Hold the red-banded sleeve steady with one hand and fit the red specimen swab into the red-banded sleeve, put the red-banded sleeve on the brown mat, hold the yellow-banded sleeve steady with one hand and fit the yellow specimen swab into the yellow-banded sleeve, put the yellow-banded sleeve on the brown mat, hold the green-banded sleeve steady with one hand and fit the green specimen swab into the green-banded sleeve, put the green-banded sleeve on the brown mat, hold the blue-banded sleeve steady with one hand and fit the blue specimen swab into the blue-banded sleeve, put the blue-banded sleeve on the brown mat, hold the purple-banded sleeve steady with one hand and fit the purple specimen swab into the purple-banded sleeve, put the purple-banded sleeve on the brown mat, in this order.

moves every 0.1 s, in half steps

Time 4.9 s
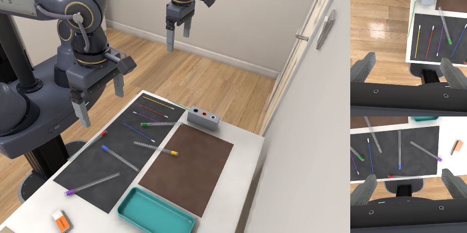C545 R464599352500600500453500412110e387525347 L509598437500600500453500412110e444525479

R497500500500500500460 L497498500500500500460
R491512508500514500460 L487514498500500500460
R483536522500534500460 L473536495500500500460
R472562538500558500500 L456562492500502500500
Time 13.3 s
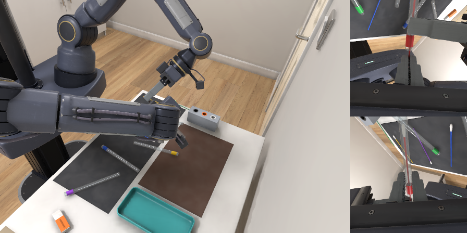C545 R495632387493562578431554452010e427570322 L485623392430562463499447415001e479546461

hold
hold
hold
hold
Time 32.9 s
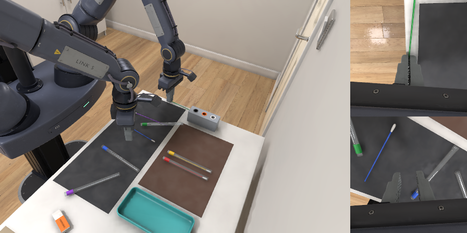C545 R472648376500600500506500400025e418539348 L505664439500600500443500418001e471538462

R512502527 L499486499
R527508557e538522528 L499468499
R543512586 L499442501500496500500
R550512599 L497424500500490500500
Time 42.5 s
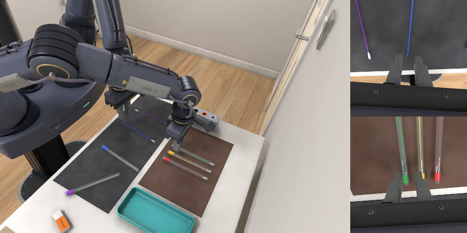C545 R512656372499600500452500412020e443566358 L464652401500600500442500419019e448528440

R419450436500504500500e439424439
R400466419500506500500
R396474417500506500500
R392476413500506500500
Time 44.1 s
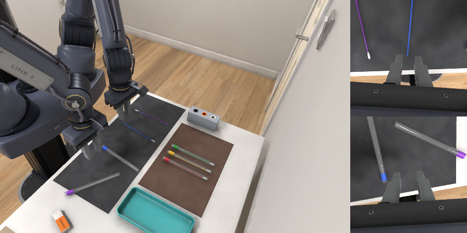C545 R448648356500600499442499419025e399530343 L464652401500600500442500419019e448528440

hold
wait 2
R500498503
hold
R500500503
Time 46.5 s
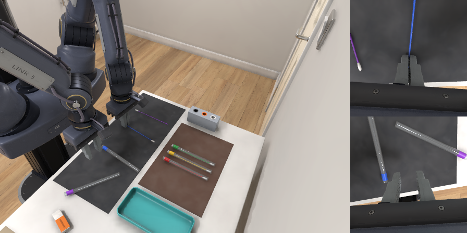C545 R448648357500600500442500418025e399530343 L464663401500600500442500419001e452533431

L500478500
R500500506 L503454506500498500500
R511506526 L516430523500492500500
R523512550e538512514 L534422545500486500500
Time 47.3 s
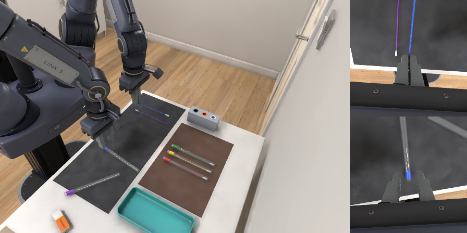C545 R455652370500600500442500418025e409533349 L474645412500600499452499412001e447525454

L500498503501498499500
R499498499500500500500
L497500500
hold
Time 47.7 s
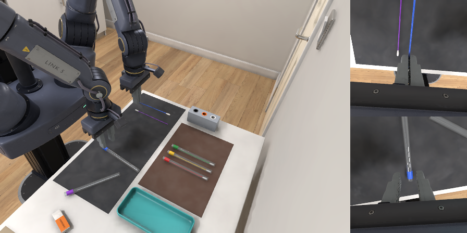C545 R455652370500600500442500418025e409533349 L475645413500600500453500412001e447525454

hold
hold
R497500500
R496500498
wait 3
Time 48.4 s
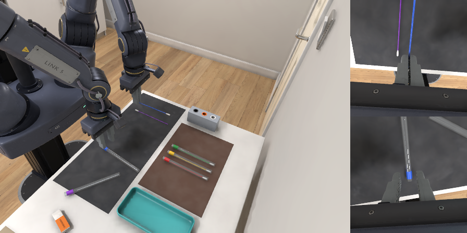C545 R455652370500600500442500418025e409533349 L474645412500600500453500412001e447525453

R499516501
R499532501
R499542501
R500538500
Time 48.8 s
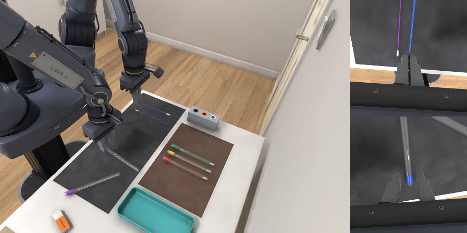C545 R455658370500600500442500419025e414536349 L475645412500600500453500412001e447525453

R497530500
R499522501
hold
hold
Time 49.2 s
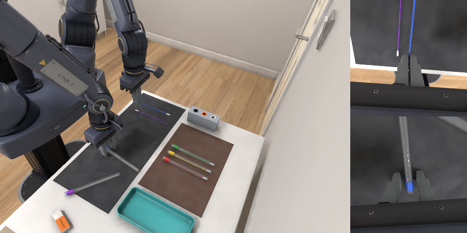C545 R455663370500600500442500419025e418538350 L475645412500600500453500412001e447525453

hold
R497500500500500500474
hold
hold
hold
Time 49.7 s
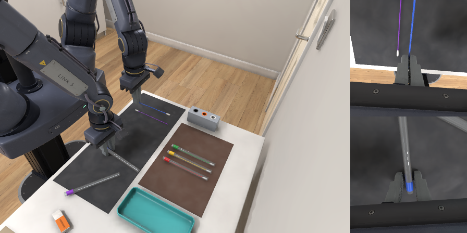C545 R455663370500600500442500419011e418538350 L474645412500600500453500412001e447525453

hold
hold
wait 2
R500478500 L490472493493496515500
R504456502503500500500 L481442483485492531500
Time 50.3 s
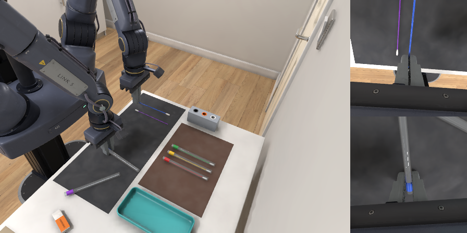C545 R455662370500600500442500418010e417537350 L474643412496600499454497411001e448525455

R521440510521504502500 L471410472476488545500
R542434518541506505500 L463390467473486556500
R572428523561508508500 L461376462472484563500
R597426529575508509500 L460370461473484567500
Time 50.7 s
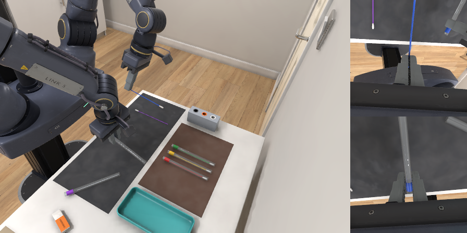C545 R463648373497597524439518423010e410539337 L467622406462590480470468410001e448525467

R605426532580508512500 L457382458476486565500
R603430529578508512500 L457402455479490559500
R586440523565506510500 L460454461485492542500
R566452517551506507500 L465500467492496527500
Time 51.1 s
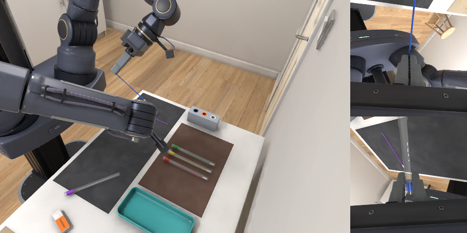C545 R484634378493572570433548444010e419558323 L460603397434566464494448415001e451526467

R535472511528504503500 L478516480497498514500
R511490506
R500498503503500500500
hold
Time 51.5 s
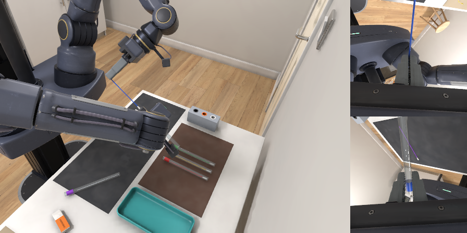C545 R489631379493562578431554451010e421563321 L457605395430561463498446416001e453527465

hold
R499500501
hold
R498500504
hold
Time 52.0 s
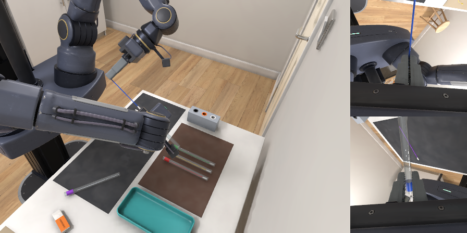C545 R489631379493562578431554452010e422563321 L457606395430561463498446416001e453527465

hold
hold
L499500501
L501502501501498499500
L507506499
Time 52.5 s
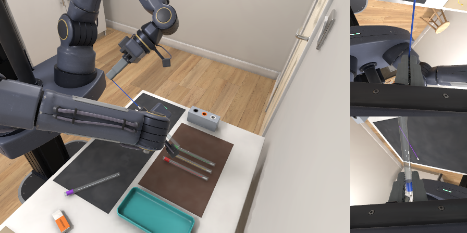C545 R489631379493562578431554452010e422563321 L457606395431562463498447415001e453527465

L510508496
L513510493
L514512492
L520518489
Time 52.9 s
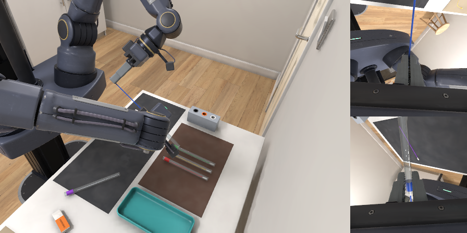C545 R489631379493562578431554452010e422563321 L461608393431562463498447415001e456528463

L527524485
L537528481
L543534478
L544536477
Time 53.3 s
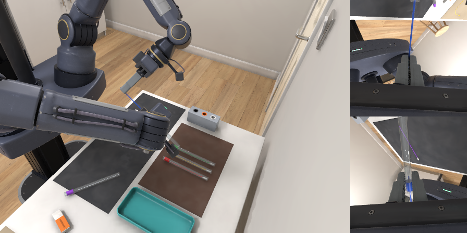C545 R489631379493562578431554452010e422563321 L469615389430562463498447415001e463532456

L544538477
L543534478
L537530481
L529524484
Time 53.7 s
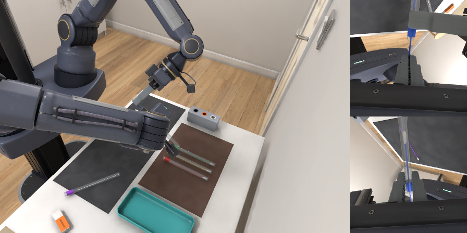C545 R489631379493562578431554452010e422563321 L477622384430562463498447415001e470539450

L520518489499500499515
L511510495
hold
hold
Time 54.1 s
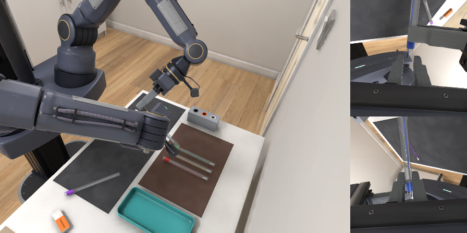C545 R489631379493562578431554452010e422563321 L480624383431562463498447416016e473542448

L497498500
hold
hold
hold
R510520482479496495500 L504488510496504496503
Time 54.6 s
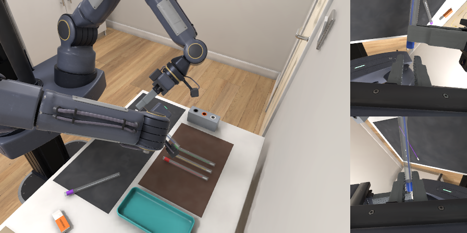C545 R489631379493562578431554451010e422563321 L480624383431562463498446416016e473542448

R522540459458492488500 L509478519490512487500
R531548448445490483500 L516486526477528473500
R531550443444490485500 L518504524464544460500
R534550440442488486500 L518520524456560451500
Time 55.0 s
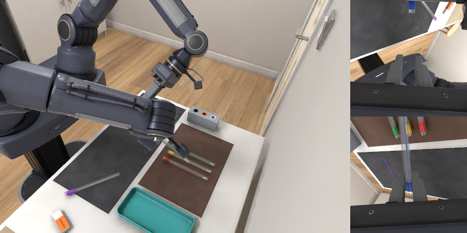C545 R495642368496587549440537429010e426559329 L483623388436569466467435431019e471540452

R534550440441486487500 L519526523453570445500
R531550443441486487500e530496552 L518532522455576444500
R527552447442486489500 L517534520457578447500
R521558458454488492500 L517534520463578450500e500498508
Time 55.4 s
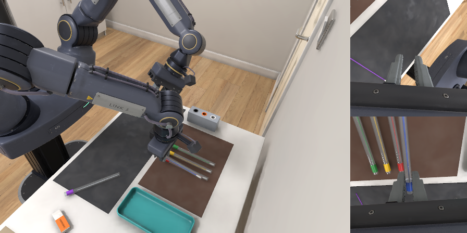C545 R502653356500599511450509414010e432558340 L488630392449581472419444485019e472539456

R513560473466492494500 L517532520464582451500
R505554485483496497500 L517532520469586453500
R499538496493498498514 L518532519473586454500
R499520499499500499510 L517534517475588457500
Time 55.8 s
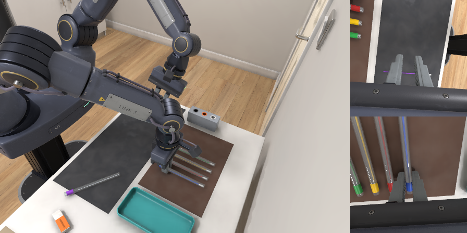C545 R503663354501600499453500412010e436561345 L492637396463591480416476548019e472539458

R497508503 L515532519478592457500
L517532520484594460500
R497500500 L518532519487596463500
L518534519491596464500
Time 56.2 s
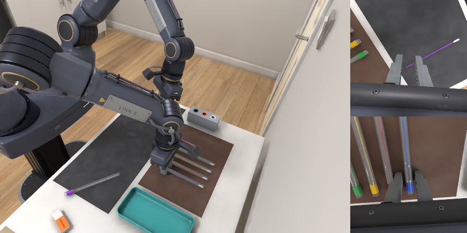C545 R503663354502600499453500412020e437562345 L496644400479597489462502593019e473540460

L518532522495598466500
L517528520499596470500
L517528520502592473500
L514524514505576479500
